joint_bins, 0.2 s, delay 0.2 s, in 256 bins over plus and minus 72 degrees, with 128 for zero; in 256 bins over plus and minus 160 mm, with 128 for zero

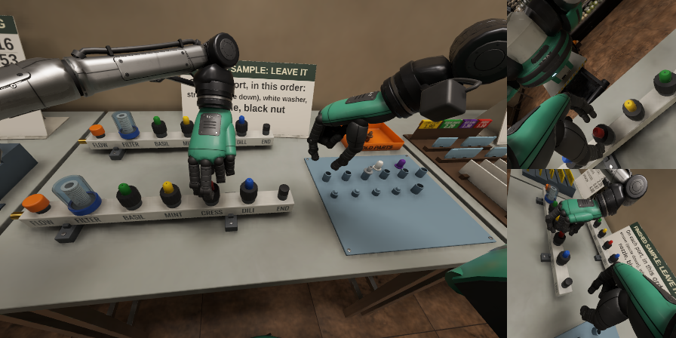R joints 70 104 -42 138 107 -61 4, 368 -259 171, 0 0 -100, 82 57 0, 13, tips 15 27 124, 15 66 126, 7 43 74, -10 40 66, -22 39 59. L joints 109 -1 -97 62 129 -114 -132, 426 -43 117, 1 0 -100, 94 -34 1, 44, tips 15 -17 124, 24 -76 125, 6 -77 125, -10 -41 66, -21 -40 59. Torso joints 220. Base. Head -19 36. Camera 150 -29 407, 67 -26 -69, -32 -95 5

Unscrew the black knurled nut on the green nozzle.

129 128 129 128 129 127 128 35 128 128 128 128 128 128 128 128 128 128 128 128 128 128 128 134 137 123 135 131 129 124 117 128 128 128 128 128 128 128 128 128 128 128 128 128 128 128 124 128 128 128 128 128
